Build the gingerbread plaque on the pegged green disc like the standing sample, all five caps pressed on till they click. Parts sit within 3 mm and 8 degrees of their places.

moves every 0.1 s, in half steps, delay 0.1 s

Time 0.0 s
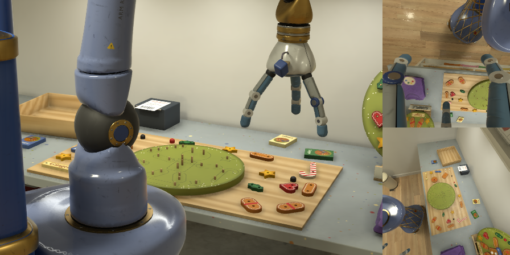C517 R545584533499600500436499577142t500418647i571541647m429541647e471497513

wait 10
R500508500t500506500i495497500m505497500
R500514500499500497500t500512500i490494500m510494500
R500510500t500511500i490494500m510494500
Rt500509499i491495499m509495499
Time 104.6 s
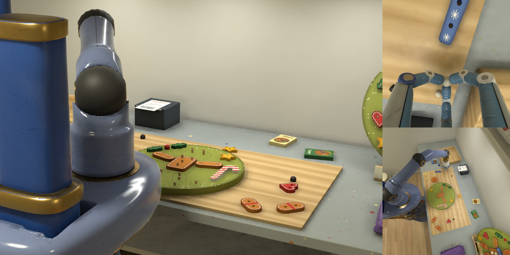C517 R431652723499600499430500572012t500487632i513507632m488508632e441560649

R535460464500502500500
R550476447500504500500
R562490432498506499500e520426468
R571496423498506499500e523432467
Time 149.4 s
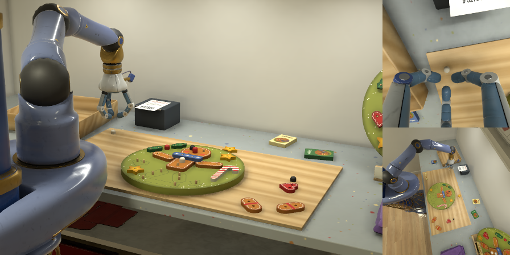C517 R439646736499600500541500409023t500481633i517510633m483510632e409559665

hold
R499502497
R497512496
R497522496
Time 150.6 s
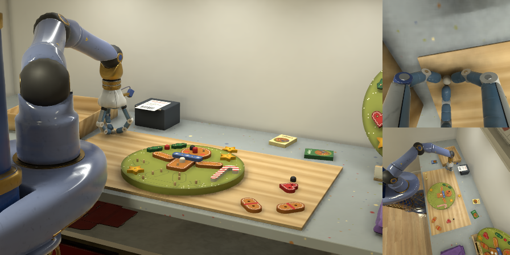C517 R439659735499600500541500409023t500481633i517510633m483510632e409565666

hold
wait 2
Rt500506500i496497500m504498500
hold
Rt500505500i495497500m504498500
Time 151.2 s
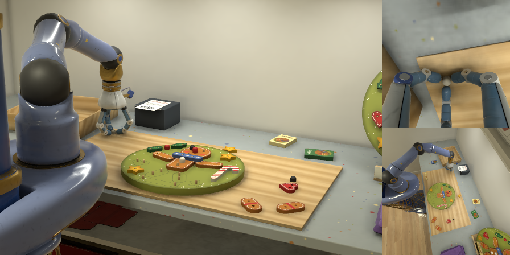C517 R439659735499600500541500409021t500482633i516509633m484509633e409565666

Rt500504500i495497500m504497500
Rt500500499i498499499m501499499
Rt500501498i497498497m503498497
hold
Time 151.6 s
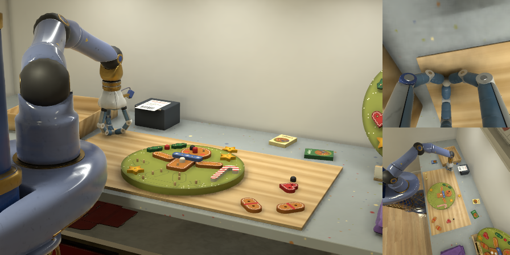C517 R439659735499600500541500409013t500486633i512507633m487507633e409565666

Rm503499498
Ri498499498
hold
R500494500
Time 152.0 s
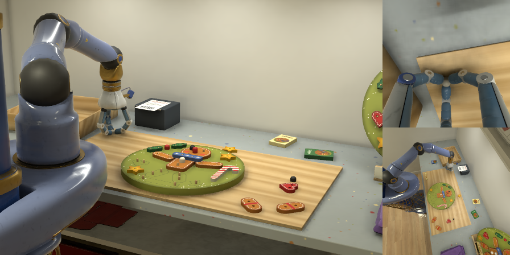C517 R439659735499600500541500409012t500486632i512506632m487507632e409565666

R500486500
R500470500
R501454498
R508446488
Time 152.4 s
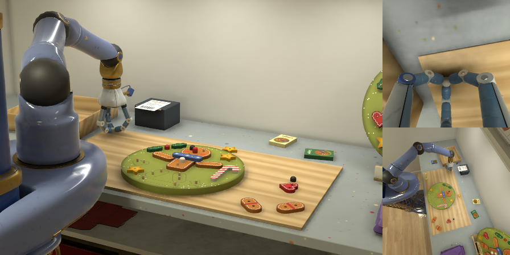C517 R439656735499600500541500409012t500486632i513506632m487507632e409563666

R519450471
R531464451
R544482428e490446480
R555492411e495446478
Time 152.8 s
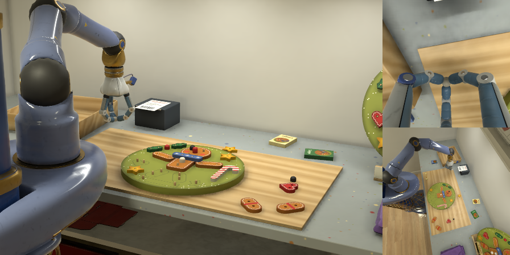C517 R442647729499600500541501409012t500486632i513506632m487507632e407553663

R560498405e504448478
R562498401
R563500399
R563500397
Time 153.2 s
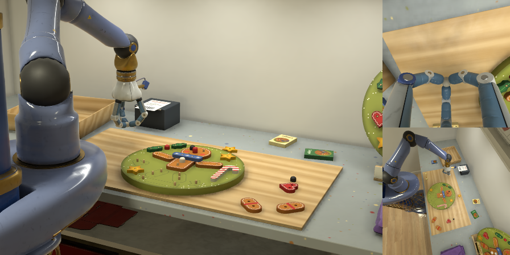C517 R454646710499600501541501409012t500486632i513506632m487507632e408541658

R563500399
R563500399
R563500399
R563498399e538476485
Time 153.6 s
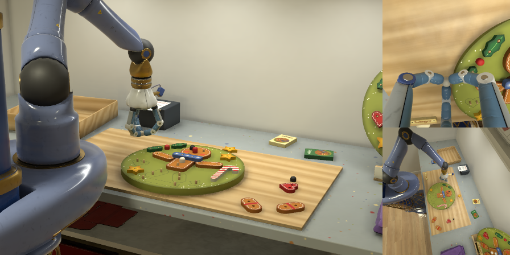C517 R467646689499600501541501409012t500486632i513506632m487507632e415532653

R563498399496500500500e541480484
R562500401e551480483
R562500401e553482482
R557502406
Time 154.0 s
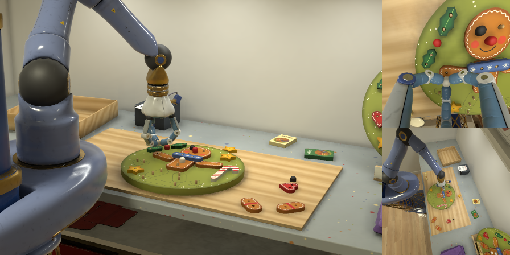C517 R480646667499600500541500409012t500486632i513506632m487507632e425526649

R550502415
R540506433
R527512453
R516512477
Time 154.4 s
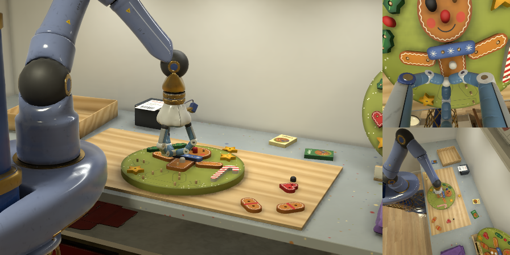C517 R490646650499600500541500409012t500486632i513506632m487507632e436524645

R507506490
R501500498
hold
Ri498499499m502498499
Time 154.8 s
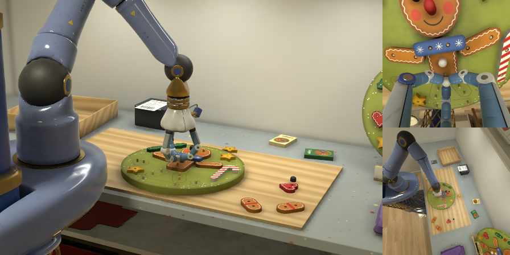C517 R492648646499600499541500409012t500486632i513506632m487507632e439524644

hold
hold
R499500502
R500502504501500498500
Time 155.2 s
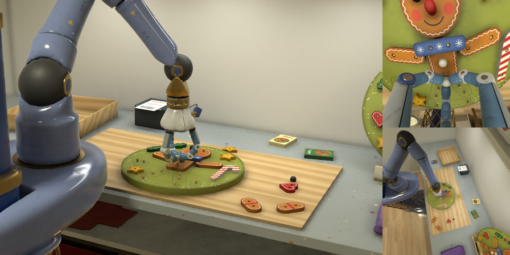C517 R492648646499600499541500409013t500486632i512506632m487507632e439524644

R502504505503500499500
R500506504
R501506503
R499506502
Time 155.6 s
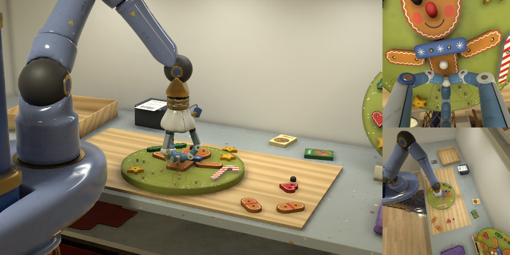C517 R492649647499600500541501409013t500486632i512506632m487507632e439525645

R500506500
R501508498
R500508500
R500506500
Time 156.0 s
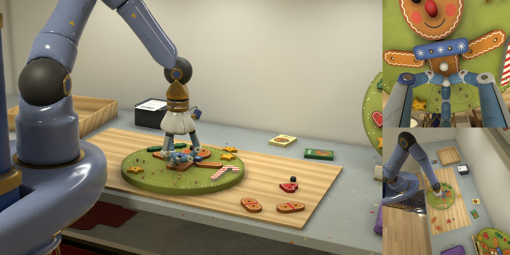C517 R492650648499600500541501409013t500486632i512506632m487507632e440526645

R500504500
hold
hold
hold
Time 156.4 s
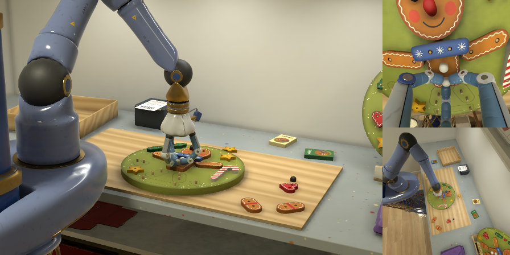C517 R492651648499600500541501409013t500486632i513506632m487507632e441526645

R500500500
Rt500502499m503498497
Rt500505497i493496496m508496494
Rt500509494i488493492m512493490
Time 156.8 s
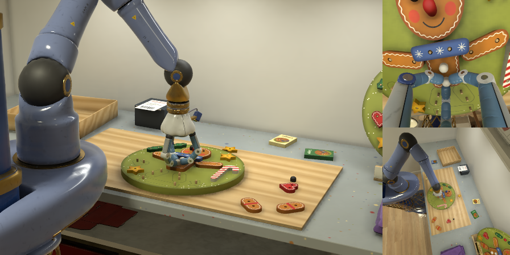C517 R492651648499600500541501409012t500486632i513506632m487507632e441526646

R500502500t500510494i487493491m513493491
R500506500m512493491
R500510500
R500510500
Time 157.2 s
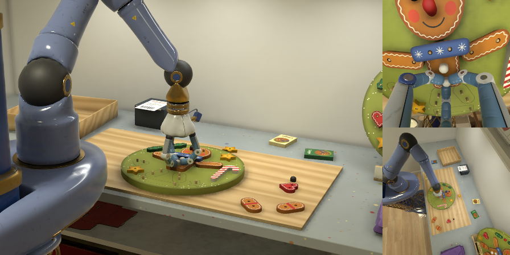C517 R492652648499600500541501409010t500487631i512506632m488507631e441527646

R500512500t500510493i486492489m514492489
R498508499t500511493i484491488m515491489
R498502499
R498496499
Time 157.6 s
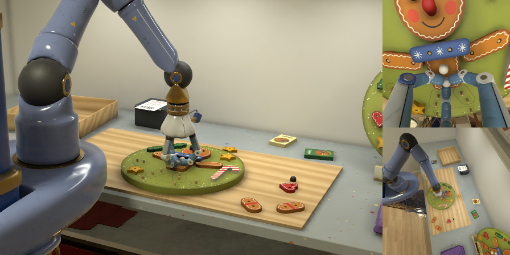C517 R493652648500600501541501409010t500487631i512506632m488507631e441527646

R498494499m515491488
hold
hold
R500500500
hold
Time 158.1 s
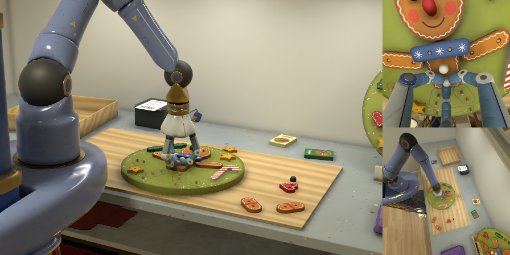C517 R492652648499600500541501409010t500488632i512506633m488507631e441526646

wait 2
Rt500509493i486492488m513492490
Rt500504497i494496495m506496496
Rt500499500i500500501m500500501
Ri501501500m499501500
Rt500498500i501501500m498501500
Rt500498500i502501499m498501499
Rt500497500i502501500m497501500
Ri503501500m498501500
R500498500t500498500i502501500m499500500
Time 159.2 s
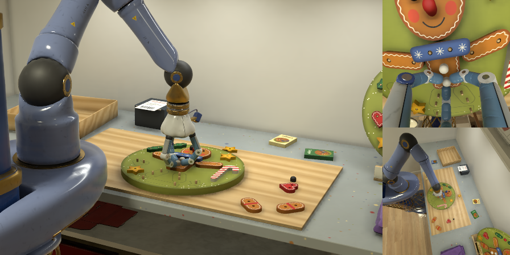C517 R492652648499600500541501409018t500484632i515508633m485508632e441527646

R500490500i501501500
R498480499i500501500m500500501
R503470499
R507464499m500501501
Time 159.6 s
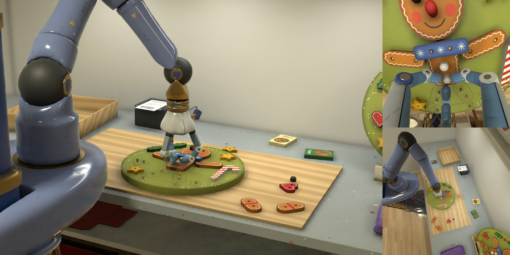C517 R492649648499600501541501409020t500482632i516509633m484508632e440525645

R507474499
R502488501
hold
R500500500
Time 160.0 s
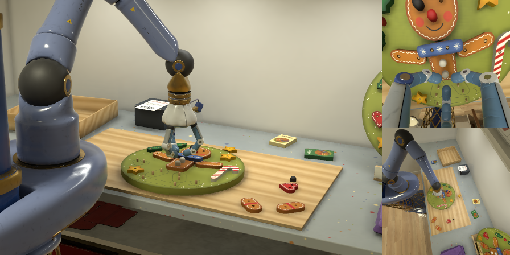C517 R493645648499600500541501409020t500482632i516509633m485509633e438523643

R503500499t500498501i501501500m499501500
R521498499500502500500
R545496495500504500500m499500500
R572496493500506500500m499500500
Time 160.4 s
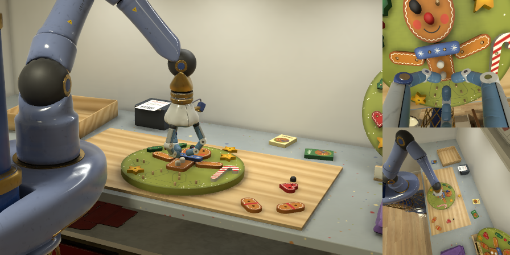C517 R496645647499600500540501408022t500481633i517510633m484510633e439523643

R594498490500506500500
R605500489500506500500
R610500489500506500500
R613500488501508498500
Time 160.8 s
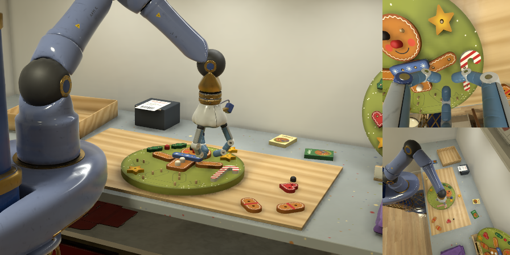C517 R516644645499600500536501407023t500480633i517510633m483510633e451530645

R613500488501508498500
R613500488501508498500e571558490
R612500490501506498500
R614500491501506498500
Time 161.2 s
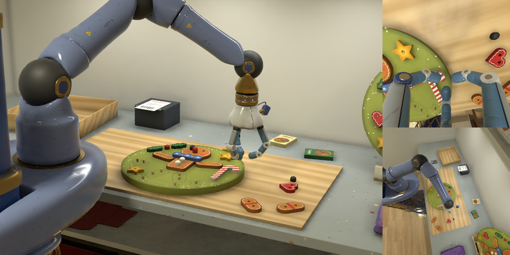C517 R540644643498600500531500405023t500480633i517510633m483510633e467541643

R613500488501508498500
R603502490502508496500
R588506492502506496500
R564518496
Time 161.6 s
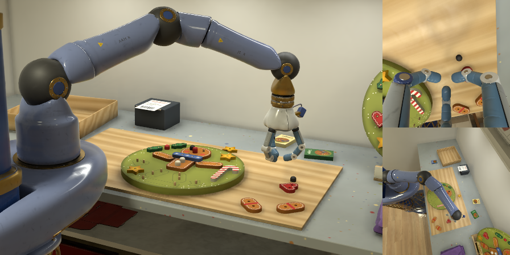C517 R562645641498600499526500403023t500480633i517510633m483510633e484556635

R541530498
R520530501
R508524502501502498500
R502514501
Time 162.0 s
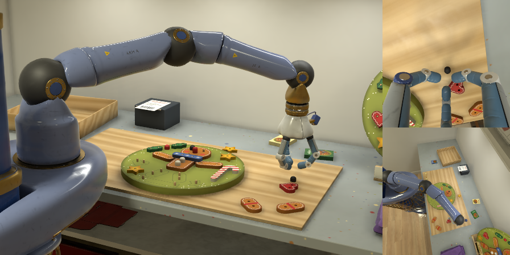C517 R569650640499600500525500403023t500480633i517510633m483510633e492567628

hold
hold
hold
hold
R501510498
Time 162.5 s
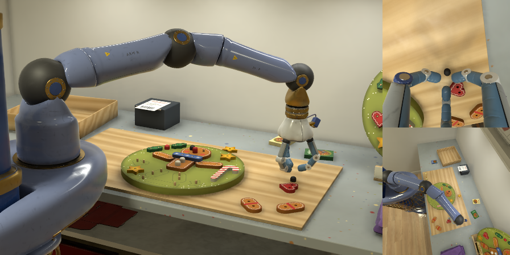C517 R570651640499600500524500403023t500480633i517510633m483510633e492568628

R502520496502500501500
R504528497
R503530499
R500526500
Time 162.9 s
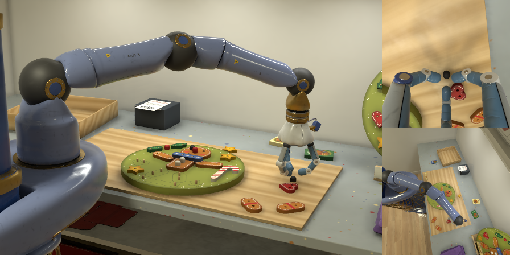C517 R570655640499600500524501403023t500480633i517510633m483510633e493571627

R500518500
hold
hold
hold
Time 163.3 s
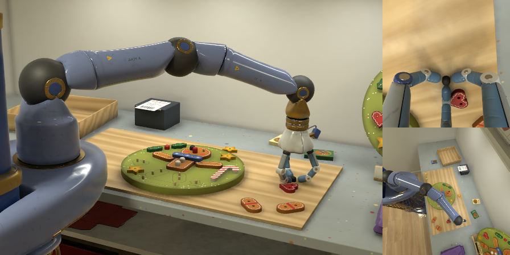C517 R570659640499600500524501403023t500480633i517510633m483510633e494573627

hold
hold
Rt500506500i495497500m505497500
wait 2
Rt500505500i495497500m505497500
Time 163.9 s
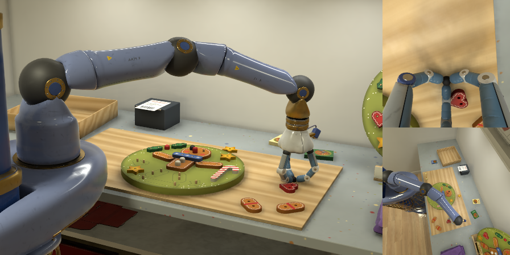C517 R570659640499600500524501403014t500485633i513508633m487508633e494573627

Rt500500499i498499499m501499499
Rt500501498i496498497m503498497
hold
Ri497499498
Ri498499498
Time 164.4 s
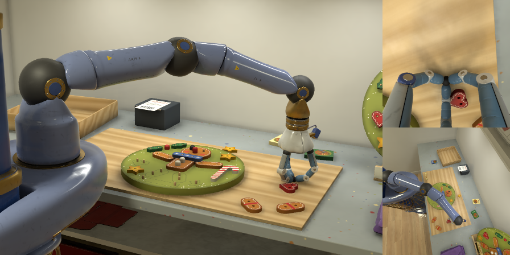C517 R570659640499600500524501403012t500486632i512507632m488507632e494573627

hold
R500496500
R500488500
R498474499
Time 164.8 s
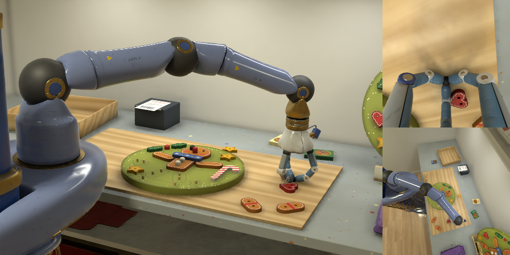C517 R570659640499600500524501403012t500486632i512507632m488506632e494573627

R498458499
R491450505500498500500
R481450511500496500500
R463460522500494500500e461454539
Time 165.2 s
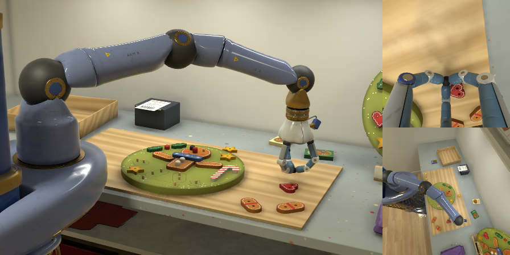C517 R569651640499600501525501403012t500486632i512507632m488506632e492567628

R443474535500490500500e449452551
R426486546500488500500
R415494552499486502500
R408498555497484501500
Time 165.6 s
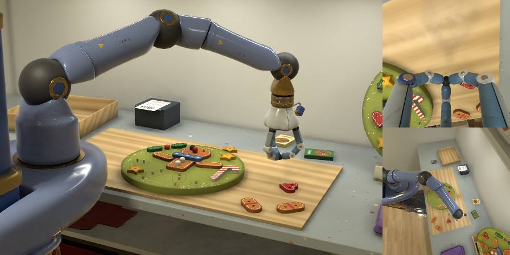C517 R558645647500600501531501405012t500486632i512507632m488506632e482557637

R408500557497484501500
R408498557500484500500
R408498555500484500500
R408498555499484502500
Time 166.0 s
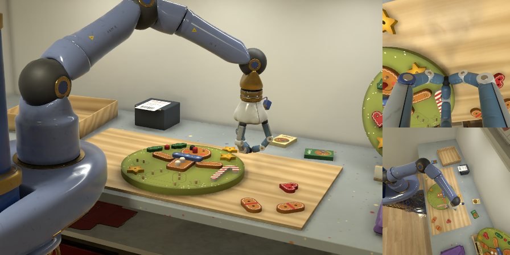C517 R539645659500600501542501409012t500486632i512507632m488506632e467547646

R408500557499486502500e431478527
R415500552499486502500e436482522
R424502545499488502500e446486516
R443506535499490502500
